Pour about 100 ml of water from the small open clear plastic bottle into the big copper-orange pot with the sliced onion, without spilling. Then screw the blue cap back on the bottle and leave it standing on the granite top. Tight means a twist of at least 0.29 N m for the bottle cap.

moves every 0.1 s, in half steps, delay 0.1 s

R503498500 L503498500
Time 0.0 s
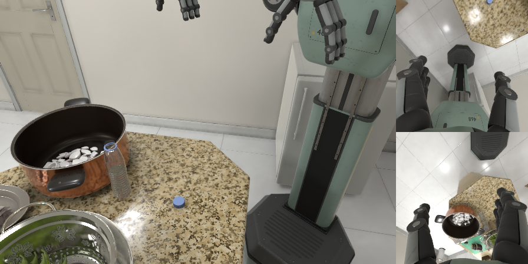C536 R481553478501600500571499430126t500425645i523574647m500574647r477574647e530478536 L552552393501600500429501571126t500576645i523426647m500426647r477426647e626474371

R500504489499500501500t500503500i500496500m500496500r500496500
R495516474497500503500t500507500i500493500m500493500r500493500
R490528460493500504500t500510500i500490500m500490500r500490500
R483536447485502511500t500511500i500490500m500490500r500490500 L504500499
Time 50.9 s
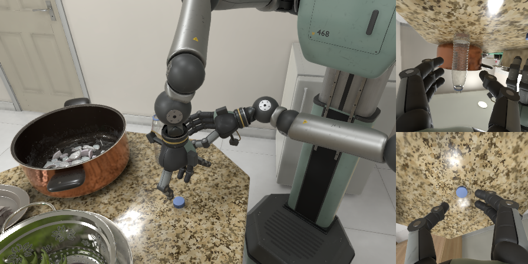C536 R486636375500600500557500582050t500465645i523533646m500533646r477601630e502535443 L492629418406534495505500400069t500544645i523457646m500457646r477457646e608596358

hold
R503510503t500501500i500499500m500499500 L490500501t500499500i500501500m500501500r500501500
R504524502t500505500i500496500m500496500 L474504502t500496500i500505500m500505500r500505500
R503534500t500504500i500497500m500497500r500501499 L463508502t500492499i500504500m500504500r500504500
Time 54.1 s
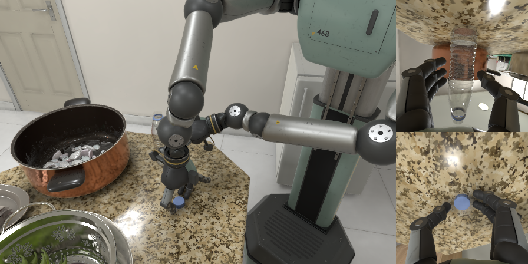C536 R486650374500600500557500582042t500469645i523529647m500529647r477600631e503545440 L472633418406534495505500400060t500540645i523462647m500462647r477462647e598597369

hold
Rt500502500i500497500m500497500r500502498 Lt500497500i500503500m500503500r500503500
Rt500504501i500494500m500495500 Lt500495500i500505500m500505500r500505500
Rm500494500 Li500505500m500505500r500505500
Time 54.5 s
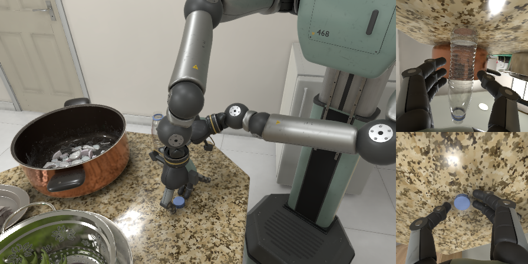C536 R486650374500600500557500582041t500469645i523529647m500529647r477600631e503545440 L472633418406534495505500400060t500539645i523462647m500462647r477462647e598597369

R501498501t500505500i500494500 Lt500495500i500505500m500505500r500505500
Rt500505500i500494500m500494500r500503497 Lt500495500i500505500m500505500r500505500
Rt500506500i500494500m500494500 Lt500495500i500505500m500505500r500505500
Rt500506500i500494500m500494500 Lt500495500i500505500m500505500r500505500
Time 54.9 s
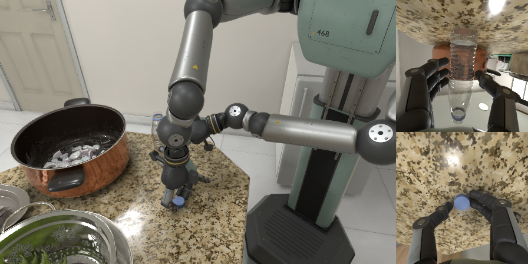C536 R486650374500600500557500582032t500474645i523522647m500523647r477599632e503545440 L472634418406534495505500400049t500534645i523468647m500468647r477467647e598597369

Rt500506500i500494500m500494500 Lt500495500i500505500m500505500r500505500
Rt500500499i500494500m500499500 Lt500500499i500505500m500501500r500500499
Ri500494499m500499499 Li500505500r500499500
Rt500502499i500499499m500497499 Lt500493498i500502499m500503499r500503499
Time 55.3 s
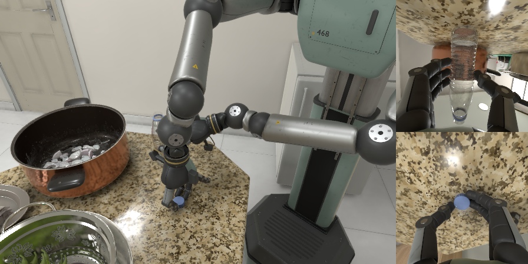C536 R486650374500600500557500582026t500478646i523516647m500521648r477599632e503545440 L472633418406534495505500400043t500532645i523472647m500471647r477470647e598597369

Rt500510497i500496498m500492497r500503498 Lt500484497i500505499m500507499r500508499
Rt500518494i500491496m500487496r500499500 Lt500477494i500508498m500511498r500512498
Rt500523491i500485494m500482494r500496503 Li500510498
Rm500482494r500494505 Li500511497m500512497r500512497
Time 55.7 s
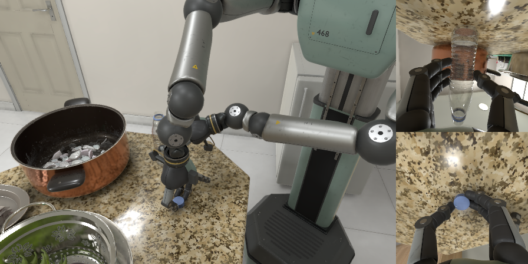C536 R485650374500600500557500582024t500479645i523514646m500521647r477600632e503545440 L472634418406534495505500400040t500529644i523473647m500472647r477471646e598597369

Rt500520492r500494505 Li500512497m500513497r500513497
Rr500493505 Li500511497m500512497
Rm500481493r500494504
Rr500495503
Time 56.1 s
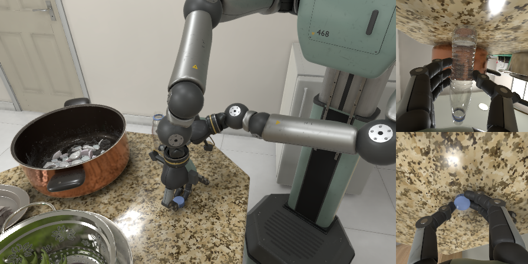C536 R485650374500600500557500582023t500480644i523513646m500521647r477593637e503545440 L472634418406534495505500400037t500528644i523475646m500473647r477473646e598597369

Rr500494503
hold
Rr500494503
Rr500494503
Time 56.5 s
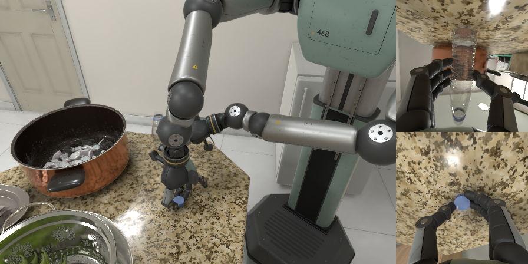C536 R485650374500600500557500582023t500480644i523513646m500521647r477585641e503545440 L472634418406534495505500400037t500528644i523475646m500473647r477473646e598597369

Rr500494503
hold
hold
hold
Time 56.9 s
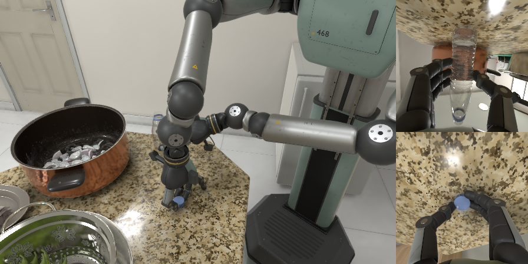C536 R485650374500600500557500582023t500480644i523513646m500521647r477579644e503545440 L472634418406534495505500400037t500528644i523475646m500473647r477473646e598597369

hold
hold
hold
hold
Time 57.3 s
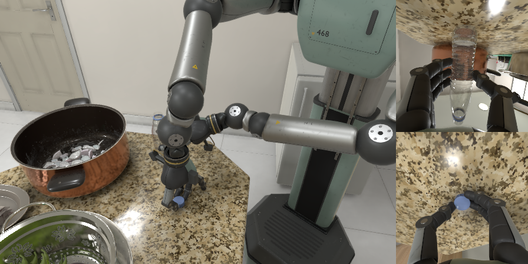C536 R485650374500600500557500582023t500480644i523513646m500521647r477579645e503545440 L472634418406534495505500400037t500528644i523475646m500473647r477473646e598597369

hold
hold
hold
hold
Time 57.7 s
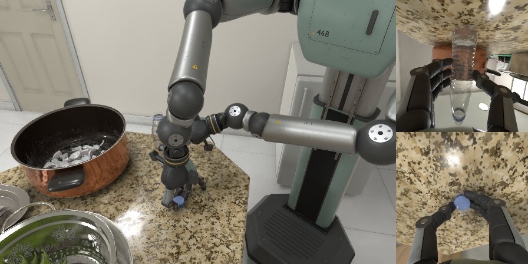C536 R485650374500600500557500582023t500480644i523513646m500521647r477579645e503545440 L472634418406534495505500400037t500528644i523475646m500473647r477473646e598597369

hold
hold
hold
hold
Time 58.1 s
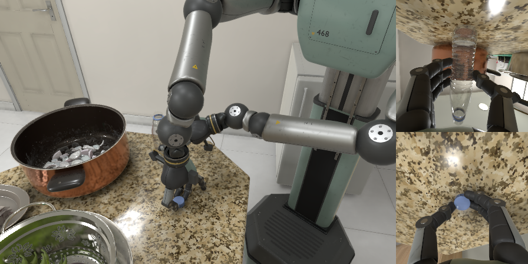C536 R485650374500600500557500582023t500480644i523513646m500521647r477579645e503545440 L472634418406534495505500400037t500528644i523475646m500473647r477473646e598597369

hold
hold
hold
hold
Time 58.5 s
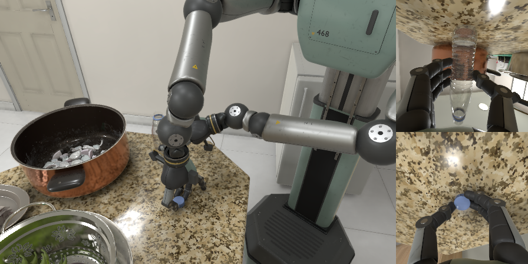C536 R485650374500600500557500582023t500480644i523513646m500521647r477579645e503545440 L472634418406534495505500400037t500528644i523475646m500473647r477473646e598597369

hold
hold
hold
hold
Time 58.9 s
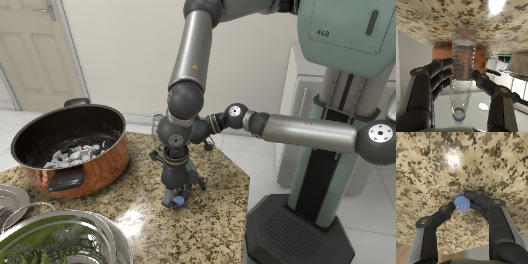C536 R485650374500600500557500582023t500480644i523513646m500521647r477579645e503545440 L472634418406534495505500400037t500528644i523475646m500473647r477473646e598597369

hold
hold
hold
hold
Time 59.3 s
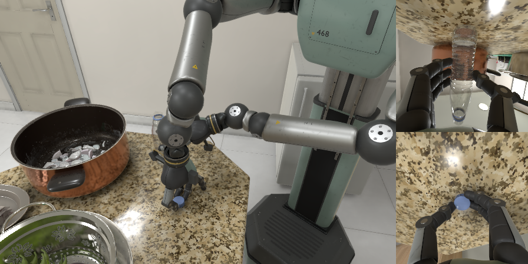C536 R485650374500600500557500582023t500480644i523513646m500521647r477579645e503545440 L472634418406534495505500400037t500528644i523475646m500473647r477473646e598597369

hold
hold
hold
hold
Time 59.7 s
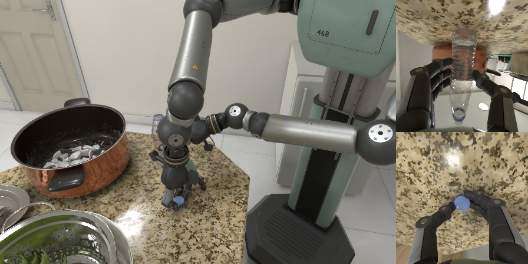C536 R485650374500600500557500582023t500480644i523513646m500521647r477579645e503545440 L472634418406534495505500400037t500528644i523475646m500473647r477473646e598597369

hold
hold
hold
hold
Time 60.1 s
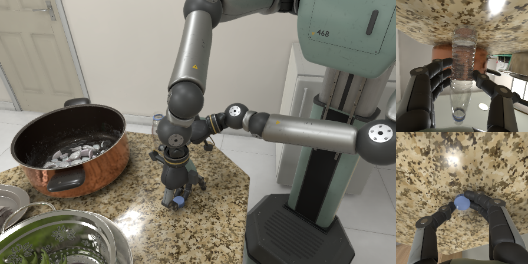C536 R485650374500600500557500582023t500480644i523513646m500521647r477579645e503545440 L472634418406534495505500400037t500528644i523475646m500473647r477473646e598597369

hold
hold
hold
hold
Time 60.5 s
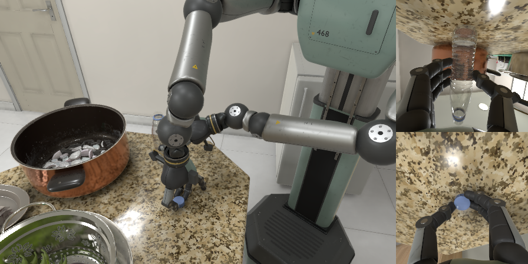C536 R485650374500600500557500582023t500480644i523513646m500521647r477579645e503545440 L472634418406534495505500400037t500528644i523475646m500473647r477473646e598597369

hold
hold
hold
hold
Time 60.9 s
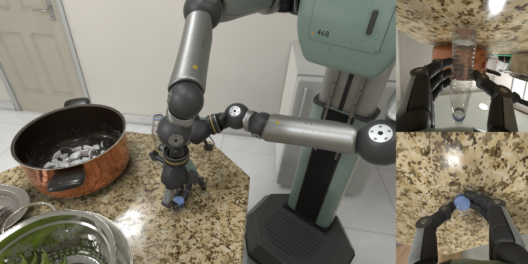C536 R485650374500600500557500582023t500480644i523513646m500521647r477579645e503545440 L472634418406534495505500400037t500528644i523475646m500473647r477473646e598597369

hold
hold
hold
hold
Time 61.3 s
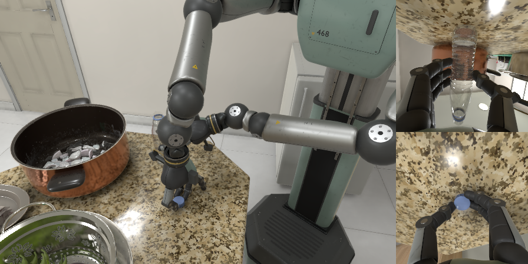C536 R485650374500600500557500582023t500480644i523513646m500521647r477579645e503545440 L472634418406534495505500400037t500528644i523475646m500473647r477473646e598597369

hold
hold
hold
hold
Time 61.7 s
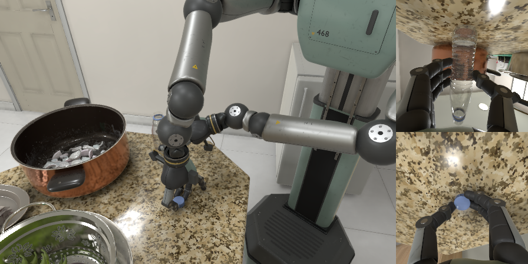C536 R485650374500600500557500582023t500480644i523513646m500521647r477579645e503545440 L472634418406534495505500400037t500528644i523475646m500473647r477473646e598597369

hold
hold
hold
hold
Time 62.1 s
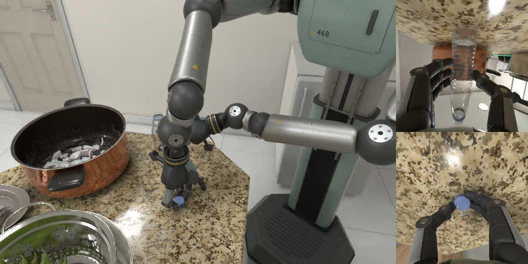C536 R485650374500600500557500582023t500480644i523513646m500521647r477579645e503545440 L472634418406534495505500400037t500528644i523475646m500473647r477473646e598597369

R504496502
R504482502
R503462500
R504444502500498500500
